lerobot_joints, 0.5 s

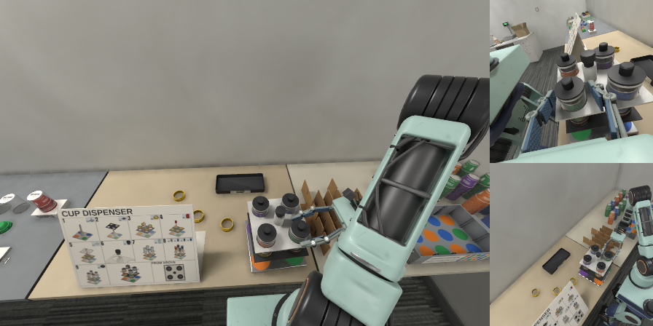R joints 39 46 -13 117 38 85 3, 279 -70 199, -7 90 -43, 100 8 1, 75. Torso joints 413. Base. Camera 2 130 774, 72 -4 -69, -6 -100 0
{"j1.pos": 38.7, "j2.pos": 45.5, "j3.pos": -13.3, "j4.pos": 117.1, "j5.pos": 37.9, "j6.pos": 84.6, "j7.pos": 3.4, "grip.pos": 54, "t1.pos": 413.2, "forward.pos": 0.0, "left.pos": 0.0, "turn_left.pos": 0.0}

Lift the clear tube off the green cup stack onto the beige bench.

{"j1.pos": 38.6, "j2.pos": 44.8, "j3.pos": -13.4, "j4.pos": 117.4, "j5.pos": 37.7, "j6.pos": 84.9, "j7.pos": 3.7, "grip.pos": 38, "t1.pos": 413.3, "forward.pos": 0.0, "left.pos": 0.0, "turn_left.pos": 0.0}
